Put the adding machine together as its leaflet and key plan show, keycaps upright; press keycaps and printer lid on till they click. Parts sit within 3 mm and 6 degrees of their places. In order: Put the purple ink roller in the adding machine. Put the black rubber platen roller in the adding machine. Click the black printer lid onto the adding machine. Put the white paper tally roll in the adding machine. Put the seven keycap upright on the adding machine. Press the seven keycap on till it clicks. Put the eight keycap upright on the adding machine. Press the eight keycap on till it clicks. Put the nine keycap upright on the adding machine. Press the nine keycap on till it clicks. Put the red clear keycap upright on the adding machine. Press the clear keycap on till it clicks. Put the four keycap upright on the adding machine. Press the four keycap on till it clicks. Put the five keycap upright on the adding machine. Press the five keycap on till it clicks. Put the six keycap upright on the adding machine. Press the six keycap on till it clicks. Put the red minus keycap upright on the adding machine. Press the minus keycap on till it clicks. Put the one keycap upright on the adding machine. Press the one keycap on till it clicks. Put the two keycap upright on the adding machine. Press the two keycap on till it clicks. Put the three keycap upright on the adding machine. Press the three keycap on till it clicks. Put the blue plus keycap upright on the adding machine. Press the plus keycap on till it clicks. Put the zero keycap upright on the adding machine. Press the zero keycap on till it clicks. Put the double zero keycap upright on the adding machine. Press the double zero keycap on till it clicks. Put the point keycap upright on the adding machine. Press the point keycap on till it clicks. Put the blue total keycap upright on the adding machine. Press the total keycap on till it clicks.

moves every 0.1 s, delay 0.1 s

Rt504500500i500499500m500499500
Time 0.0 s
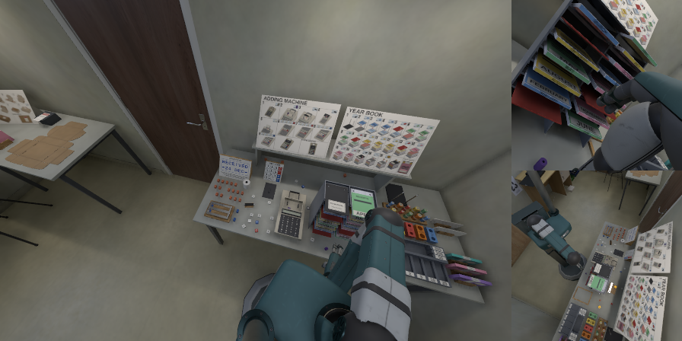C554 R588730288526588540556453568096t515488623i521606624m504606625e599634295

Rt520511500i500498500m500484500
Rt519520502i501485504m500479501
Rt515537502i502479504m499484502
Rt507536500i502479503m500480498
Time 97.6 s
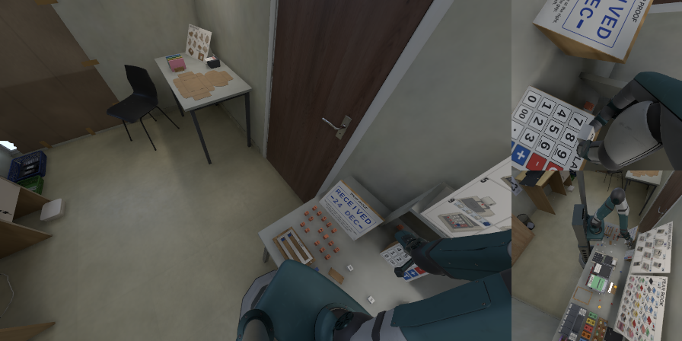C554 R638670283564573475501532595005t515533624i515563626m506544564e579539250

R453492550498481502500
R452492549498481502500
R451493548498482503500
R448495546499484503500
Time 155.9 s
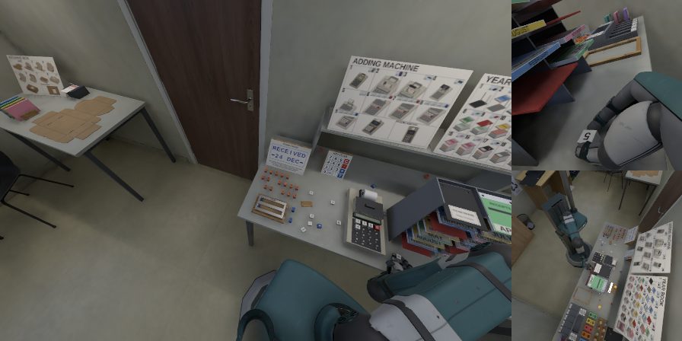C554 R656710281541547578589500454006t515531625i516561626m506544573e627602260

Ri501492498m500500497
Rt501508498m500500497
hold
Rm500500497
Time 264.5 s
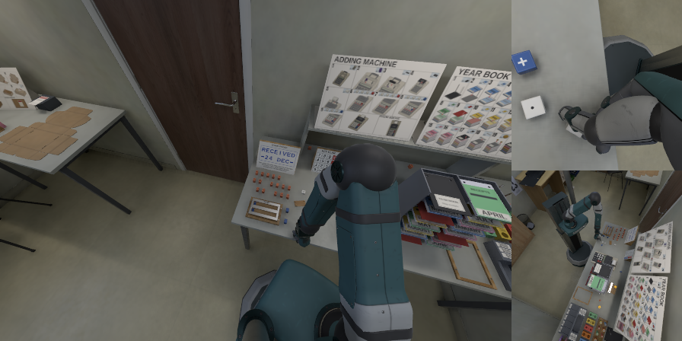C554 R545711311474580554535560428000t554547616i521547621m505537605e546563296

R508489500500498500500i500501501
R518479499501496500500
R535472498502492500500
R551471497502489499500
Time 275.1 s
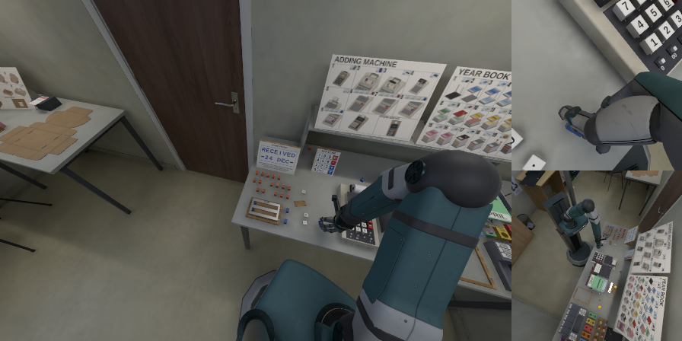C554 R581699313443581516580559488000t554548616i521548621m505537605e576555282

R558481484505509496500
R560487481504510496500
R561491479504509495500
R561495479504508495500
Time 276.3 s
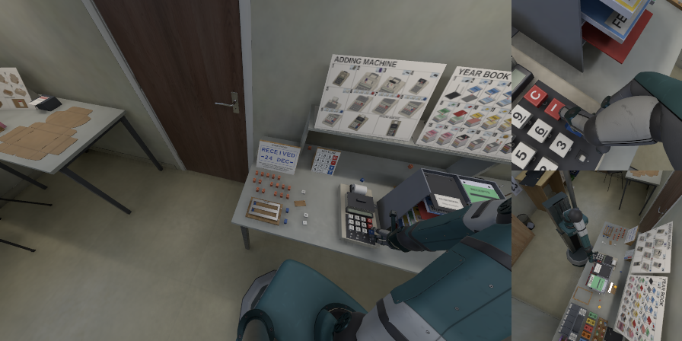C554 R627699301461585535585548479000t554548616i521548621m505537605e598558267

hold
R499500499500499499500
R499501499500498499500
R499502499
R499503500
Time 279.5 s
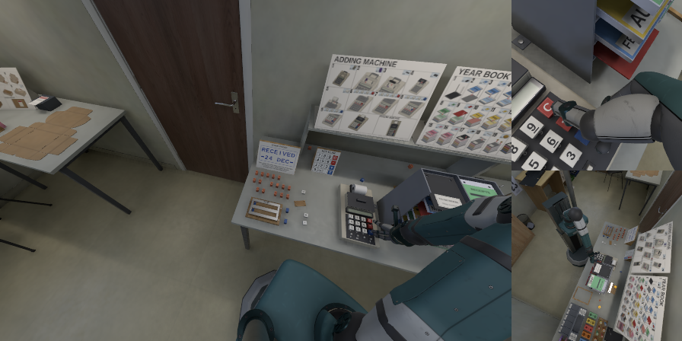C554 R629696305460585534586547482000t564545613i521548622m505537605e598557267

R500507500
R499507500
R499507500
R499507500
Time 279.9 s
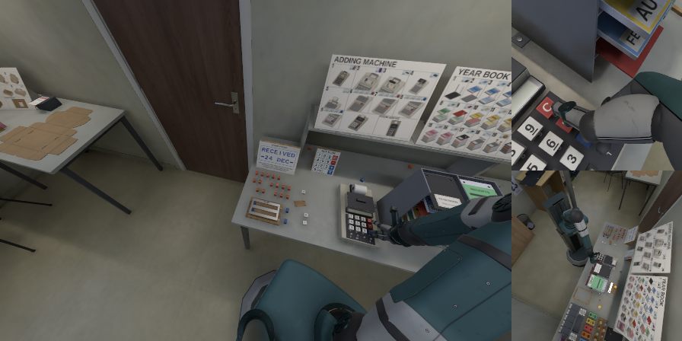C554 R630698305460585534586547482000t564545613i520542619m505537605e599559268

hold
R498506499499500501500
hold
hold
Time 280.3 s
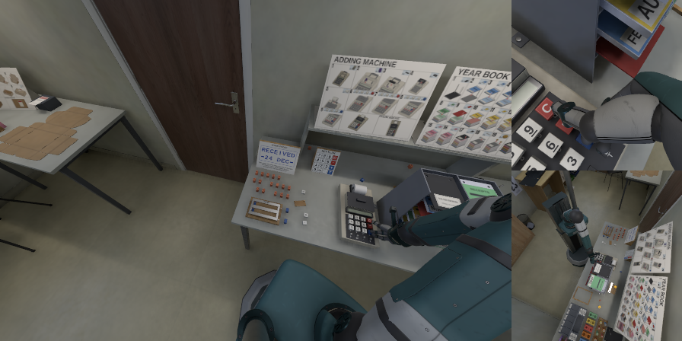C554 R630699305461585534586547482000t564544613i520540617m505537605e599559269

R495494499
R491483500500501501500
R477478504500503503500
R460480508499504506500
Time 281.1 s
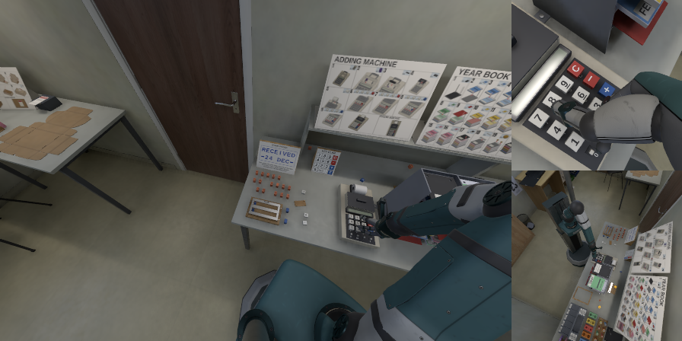C554 R607691310452582532580556477000t564545613i521547621m505537605e584551272

R444513521495494505500
R445513521495494504500
R448512522495494503500
R452511521496494502500
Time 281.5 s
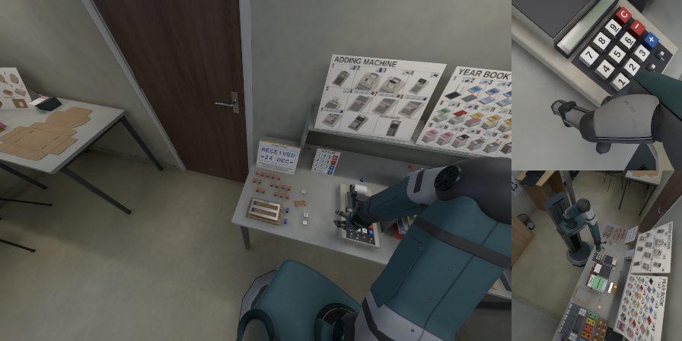C554 R587695317445580524578559479000t564545613i521547621m505537605e577554280

R461509519498495501500
R470507514499496501500
R480505510
R486503507499498500500
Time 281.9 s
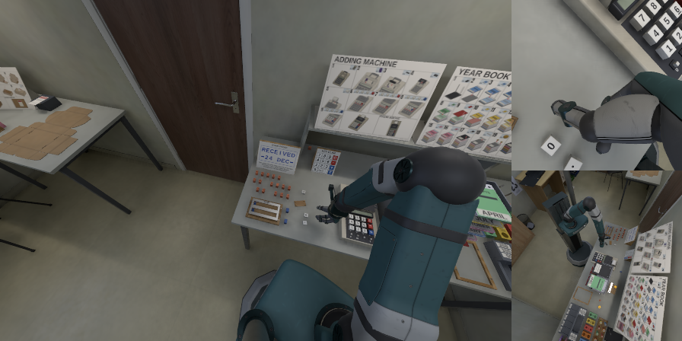C554 R569699325442580516578560482000t564545613i521547621m505537605e567558289

R493501504
R498500501500500500500
hold
hold
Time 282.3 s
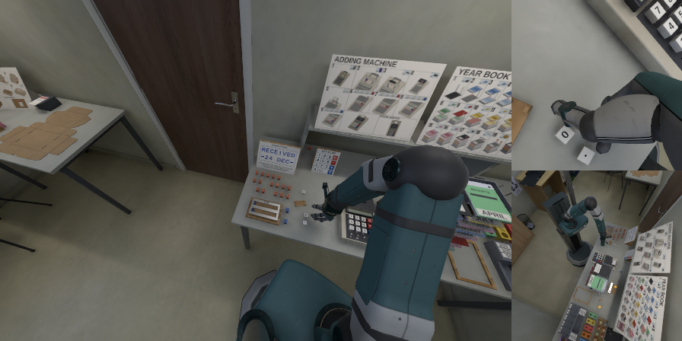C554 R567700326442580515578560483000t564545613i521547621m505537605e566558289

R494505505500498500500
R488511509499496500500
R488515509499496500500
R492515507499497500500
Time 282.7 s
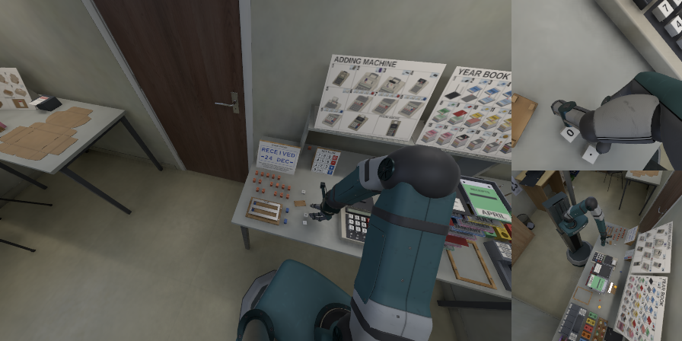C554 R564703329441580512578560485000t564545613i521547621m505537605e564562293

R496513503
R499510501
R500506500
hold
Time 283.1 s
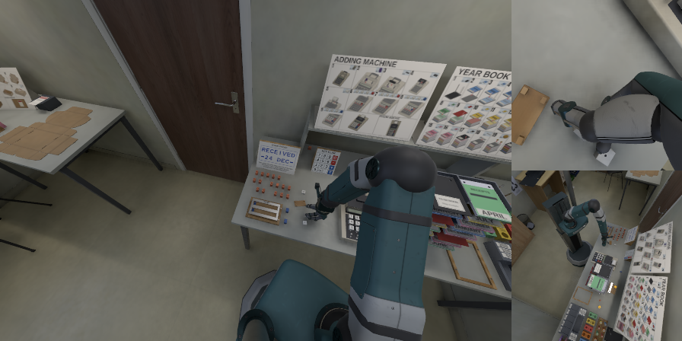C554 R562708330441580511579560486000t564545613i521547621m505537605e564565295

hold
hold
R504500503500501500500
R508500505500502500500
R510501507500502500500
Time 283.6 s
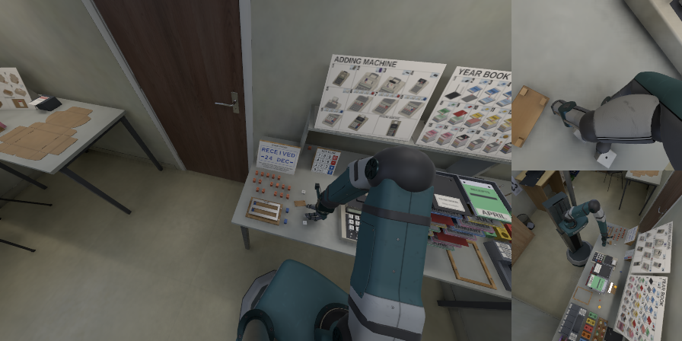C554 R564708331441580511579560485000t564545613i521546620m505537605e565566296

R509501507500502500500
R508500505500502500500
R506500504
hold
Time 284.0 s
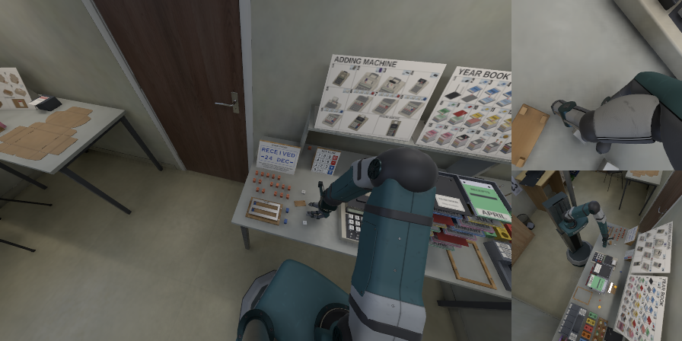C554 R567708333441580513578560483000t564545613i521545620m505537605e566567296

hold
hold
hold
hold
R502488497499503500500
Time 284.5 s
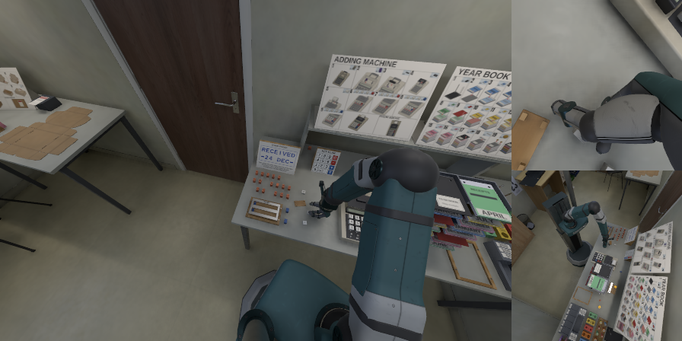C554 R568708333441580513578560483000t564545613i521545620m505537605e567567296

R505477493499507500500
R509475489500513500500
R512482486500517500500
R511490487500514500500
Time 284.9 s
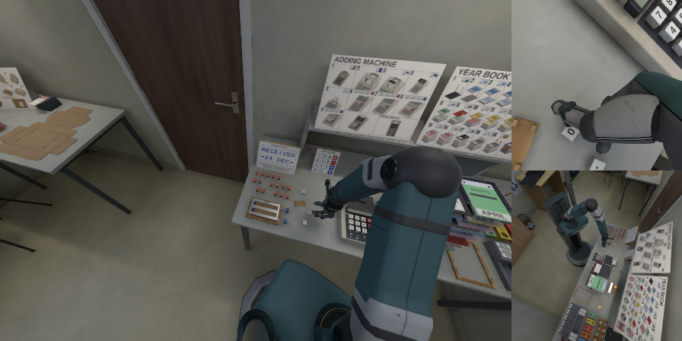C554 R570700330443580521575560473000t564545613i521547621m505537605e567561291

R508495489500509500500
R504498493500504500500
hold
R500500500
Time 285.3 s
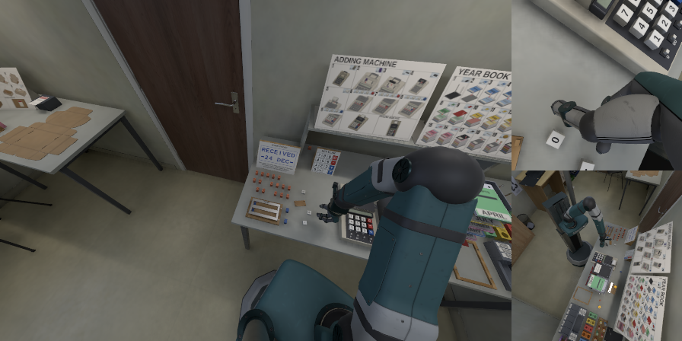C554 R573698327446580527571560464000t564545613i521547621m505537605e568557287

hold
R499501501
R490508504500497500500
R481515507500495500500
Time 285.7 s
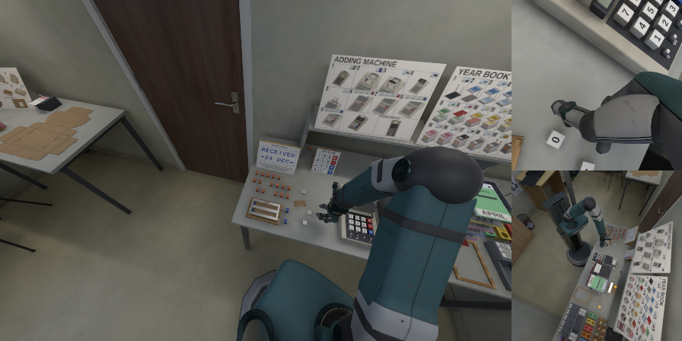C554 R573698327446580527572560465000t564545613i521547621m505537605e568557288

R480522507500495500500
R485525506500497500500
R492522503
R497516501
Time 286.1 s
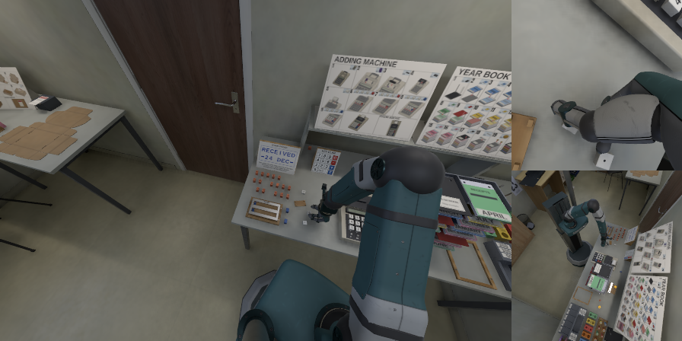C554 R565709330444580523574560469000t564545613i521547621m505537605e565566295

R500508500
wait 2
R500500499
Rt497503500
hold
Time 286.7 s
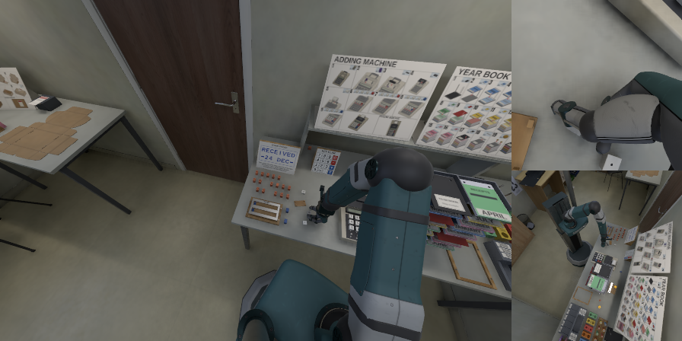C554 R565711330445580523574560469000t564545613i521547621m505537605e565567297

Rt497503500
Rt497502501
Rt497502501
hold
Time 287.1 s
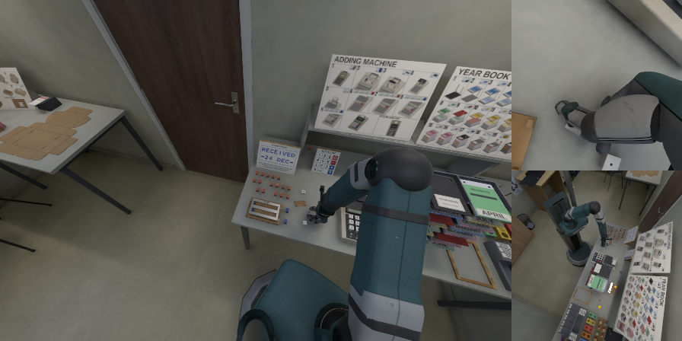C554 R565711330445580523574560469000t560548613i521547621m505537605e565567297

Rt497501501
Rt497500501
hold
Rt497500501
hold
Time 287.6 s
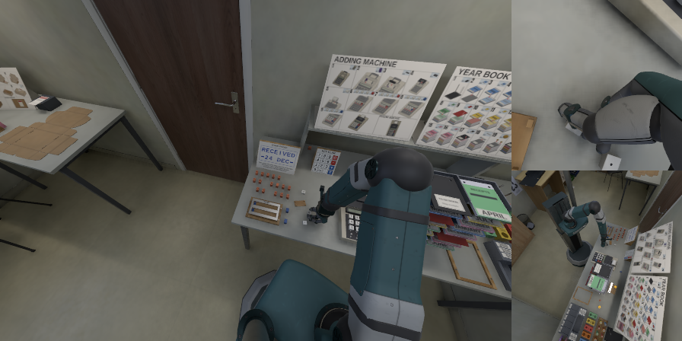C554 R565711330445580523574560469000t556549615i521547621m505537605e565567297

Rt497500501
hold
Rt498499501
hold
R500498500
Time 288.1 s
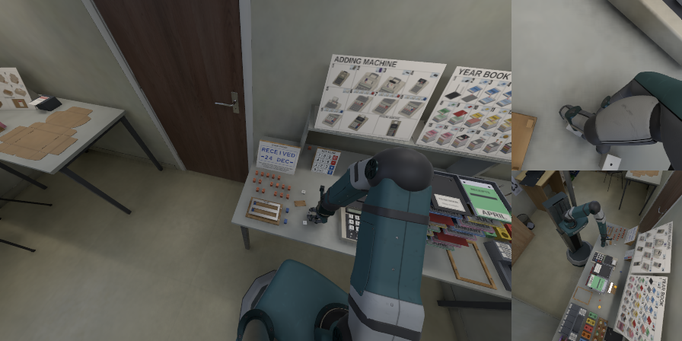C554 R565711330445580523574560469000t554548616i521547621m505537605e565567297

R503489498
R507479493501500500500t499501500
R518472483503501499500
R530471474504502499500
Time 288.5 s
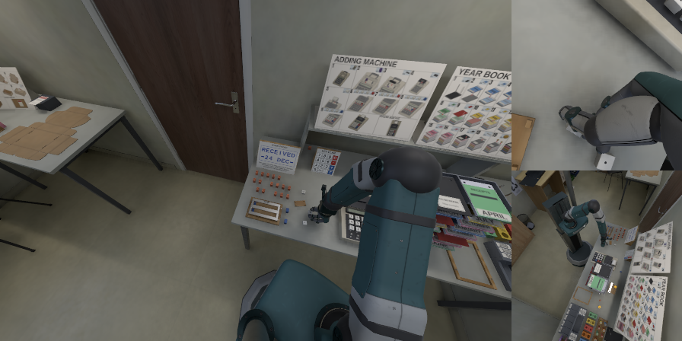C554 R567705328445580524574560469000t554548616i521548621m505537605e567561291

R539475469505502498500
R544480468505501497500
R546484468505501496500
R547488469505500495500
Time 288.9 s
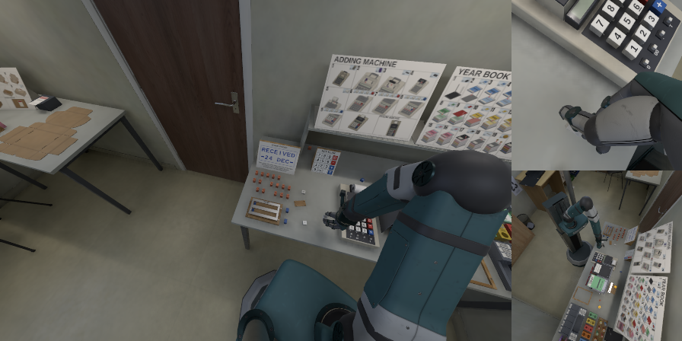C554 R583695316448580531575560472000t554548616i521548621m505537605e576552278

R546493470505499494500
R542499471504498493500
R533506475504498493500
R524513480503497494500
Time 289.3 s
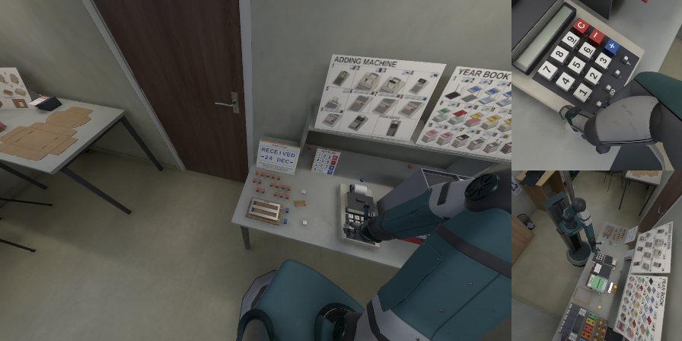C554 R600693304455582536580555477000t554548616i521548621m505537605e585550270

R513515489
R506513495
R502507498
R501503499500500499500
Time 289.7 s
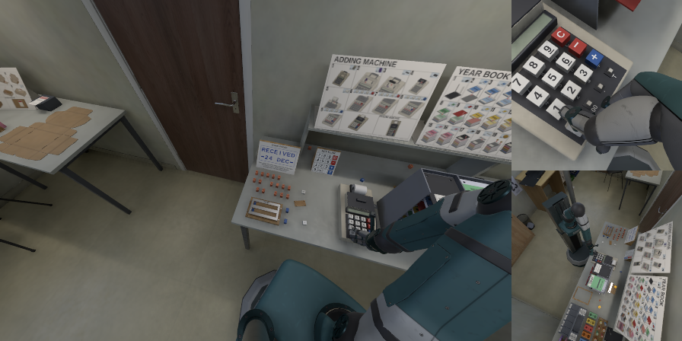C554 R605698300457583536583552480000t554548616i521548621m505537605e590554271

hold
hold
R500500499500499500500
R500501499500498499500
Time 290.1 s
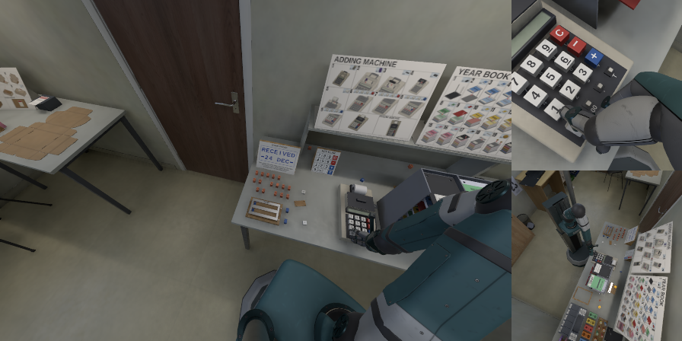C554 R605699300458583537583551480000t554548616i521548621m505537605e590554271

R500502499
R500503499
R501502500
R501501501t498500500
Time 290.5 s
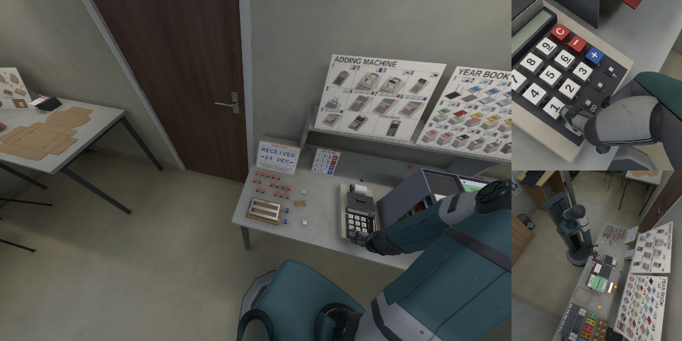C554 R605699299458583536584551481000t553548616i521548621m505537605e591555272

R501501501
hold
Rt499501500
hold
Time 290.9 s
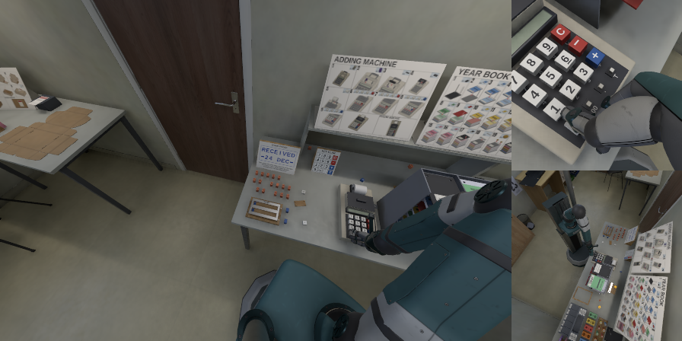C554 R605700300458583536584551481000t552548616i521548621m505537605e591555272

Rt500499501
R500500500t501497501
hold
Rt501497501
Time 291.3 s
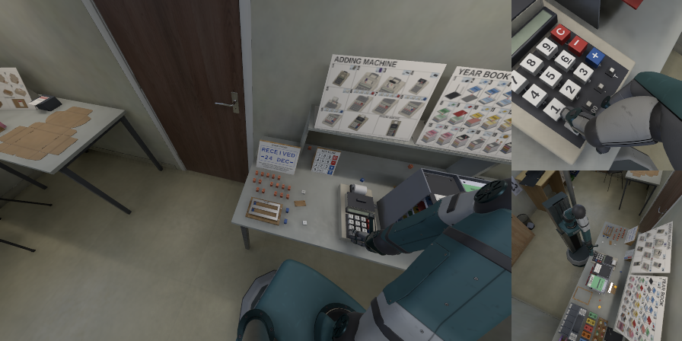C554 R605700300458583536584551481000t553547616i521548621m505537605e591555272

Rt501497501
hold
hold
hold
